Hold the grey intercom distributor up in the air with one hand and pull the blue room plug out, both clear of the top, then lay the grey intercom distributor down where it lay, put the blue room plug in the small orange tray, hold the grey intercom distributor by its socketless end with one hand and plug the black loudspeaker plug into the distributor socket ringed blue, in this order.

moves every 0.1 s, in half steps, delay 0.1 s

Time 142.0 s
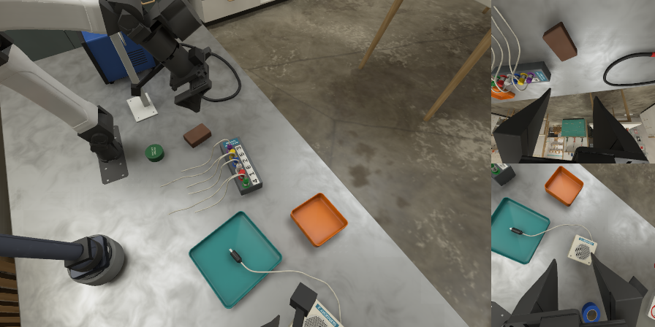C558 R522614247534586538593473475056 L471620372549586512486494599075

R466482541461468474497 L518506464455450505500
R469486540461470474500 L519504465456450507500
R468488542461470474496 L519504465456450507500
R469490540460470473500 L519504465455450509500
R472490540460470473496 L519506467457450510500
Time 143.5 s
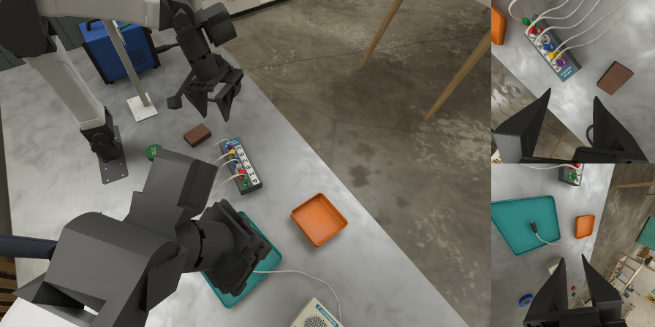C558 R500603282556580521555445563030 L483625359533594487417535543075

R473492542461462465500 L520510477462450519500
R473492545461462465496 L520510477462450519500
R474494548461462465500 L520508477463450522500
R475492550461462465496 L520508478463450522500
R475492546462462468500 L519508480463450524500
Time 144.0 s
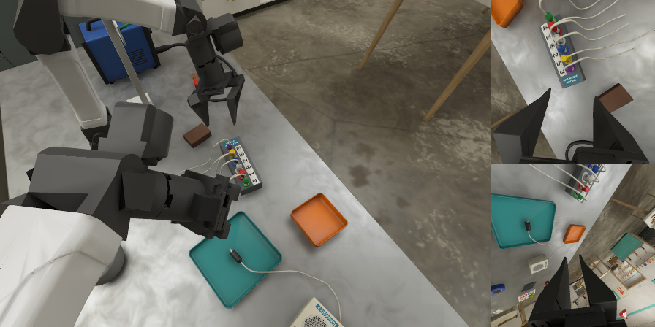C558 R492602294564574521528452583018 L486628356527593477405530511075

R478492540466464470500 L519510480463450524500
R483492530469470473500 L520510481463450526500
R488494519475476479500 L522512482463450526500
R496496509481484484500 L520510481465452525500
L518510482465454525500
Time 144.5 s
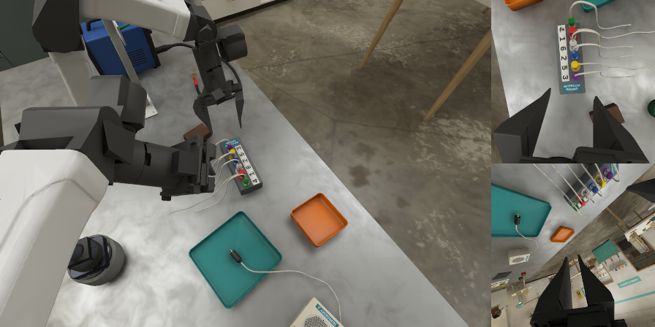C558 R487601302570568523505464593018 L489631354521591465403515481075

L513508482471460523500
L508508484474468521500
L504506487481476515500
hold
hold
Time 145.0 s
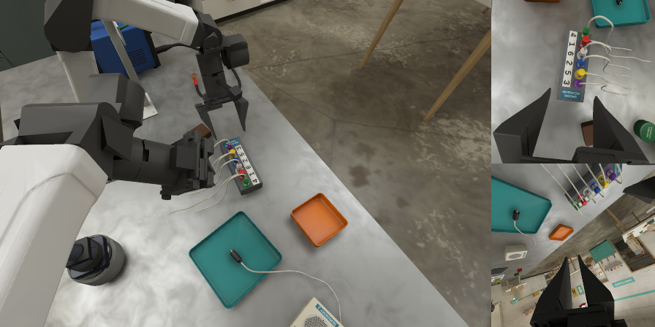C558 R487601302571567522501467594018 L491633352518588457408500461075

L500500496
hold
L501510498499498502500
L504526497502498501500
L508546497504498500500
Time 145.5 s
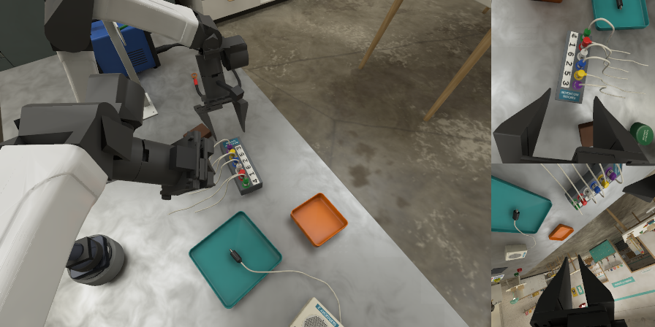C558 R487600302571567522501467594018 L491634351518588456409498459075

L512564499506496501500
L517572497
L520572496
L520558496
L519538498505496494500
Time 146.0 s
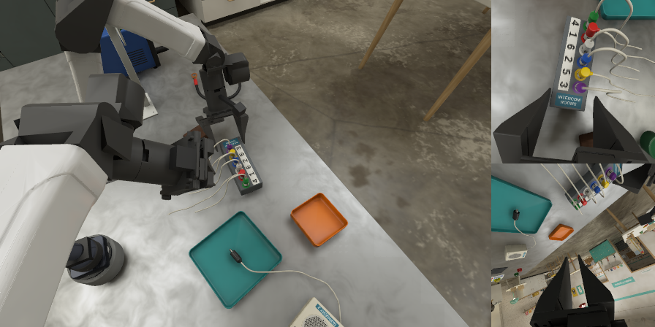C558 R487600302571567522501467594018 L491645349515589456409495459075

hold
hold
L509506504
L504506504503498499460
L503506504502498501460
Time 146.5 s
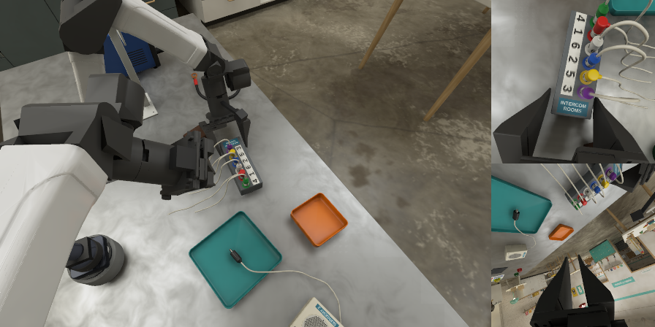C558 R487600302571567522501467594018 L493648349518589458409499458075

L501504503502498501460
L503504504502498501490
L503504504502498501490
L503504504502498501490
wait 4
R498500504494496495500 L504484500501498498500
R492500512489490490500 L507464499499498497500
R483500530483482485500 L508436497498498495500
R474498543478476480500 L508410493494498495500
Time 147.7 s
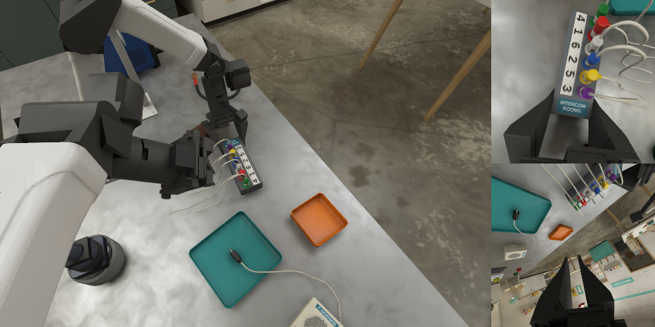C558 R487601303571566522500468595018 L493647349518589459409499458060

R469498554472468475500 L503396490490498497500
R465498558469464472500 L495394487487498503500
R468498565468462471500 L490404484484496505500
R476500571470464470500 L487418480
R496504572473468473500 L486440480
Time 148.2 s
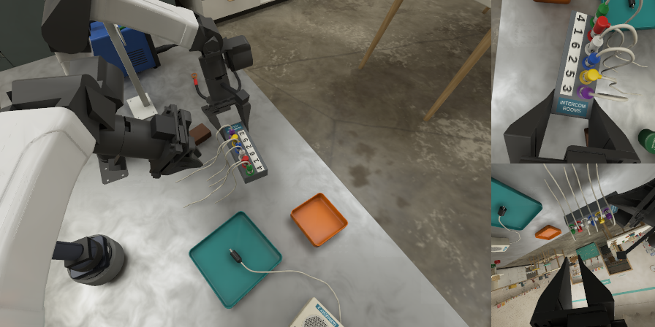C558 R480601314574561528480480596018 L496632350522589461410504457060

R515510570478474478500 L489460481484498505500
R529518568482478482500
R535522564487482489500 L497478483
R532518553490486493500
R524512545496488496500
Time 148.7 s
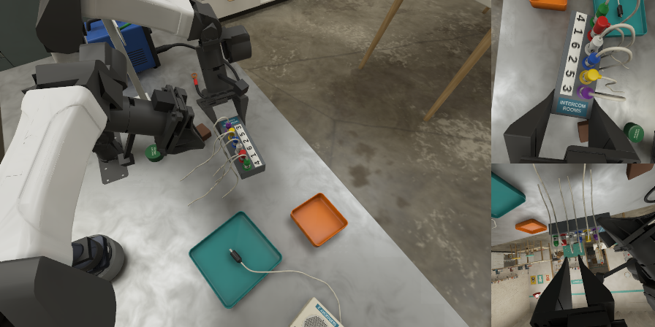C558 R481604326576557531465496594018 L493626350519589459410499456060

R513506533
hold
hold
hold
hold
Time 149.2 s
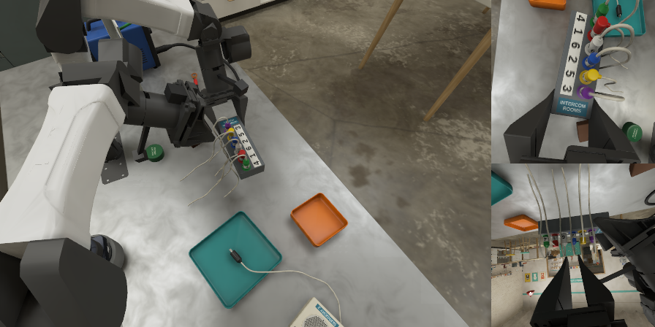C558 R484605331576556532461499592018 L493626350518589459410498456060

hold
hold
hold
R504502506504500504500
R510502507510502507500
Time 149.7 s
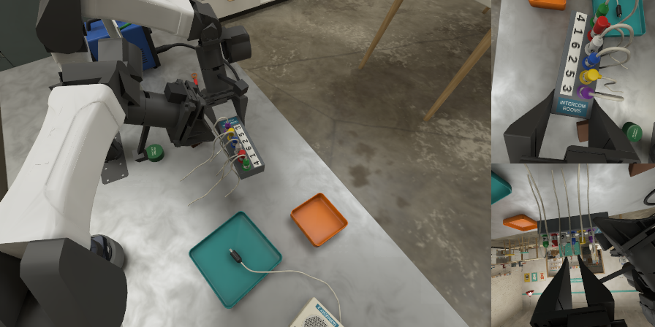C558 R484605331576556533461499592018 L493626350518589459410498456060

R522512511511504510500
R528518516513502511500
R533532523
R535542528508498506500
R528538529
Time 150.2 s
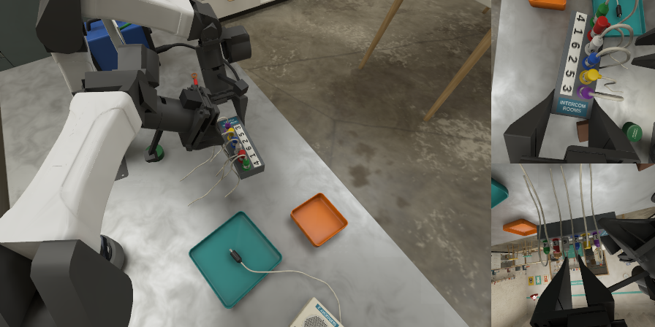C558 R490610332575558532464495593018 L493626350518589459410498456060

R521528530
hold
hold
hold
hold
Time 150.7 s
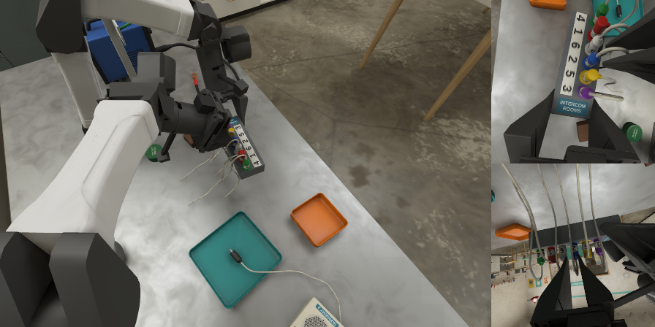C558 R493614335574558534464493593018 L493626350518589459410498456060

hold
R500504509
R503502513502498501500
R506512514
R511520514499498502500
R513524513
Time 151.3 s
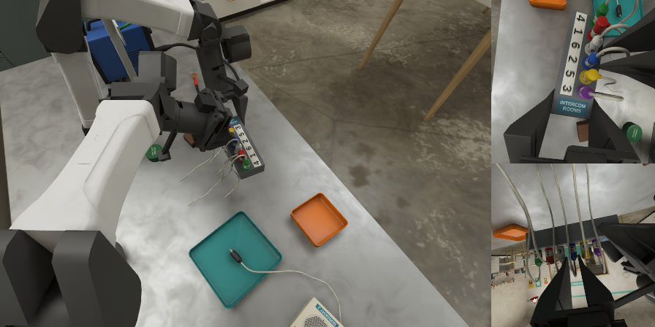C558 R494614336574557534464492593018 L493626350518589459410498456060

R512524512
R508516511
hold
hold
R499506506
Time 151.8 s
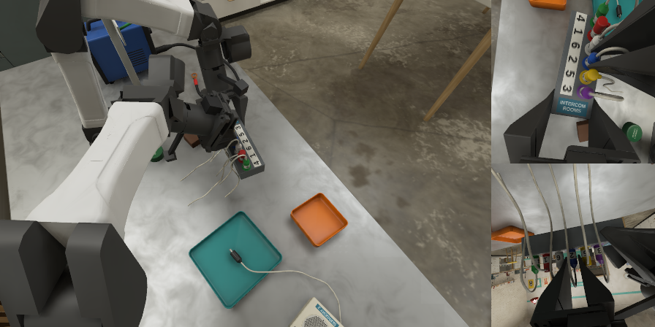C558 R496617337574558533464493593018 L493626350518589459410498456060

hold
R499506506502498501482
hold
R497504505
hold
